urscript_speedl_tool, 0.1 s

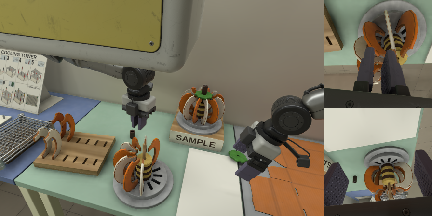R 245 381 376, -33 94 9, -26 0 -97, 94. L -55 380 524, 0 100 0, 90 0 -44, 14. Base. Camera 577, 3 52 86, 100 -6 0

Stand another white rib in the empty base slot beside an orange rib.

speedl(in_tool([0.000, 0.000, 0.000, 0.00, 0.00, 0.00]), a=5) # right
rq_move(1) # right
speedl(in_tool([-0.087, -0.245, 0.014, -0.04, 0.06, -0.31]), a=5) # left
rq_move(200) # left
set_base([0.000, 0.000, 0.00])
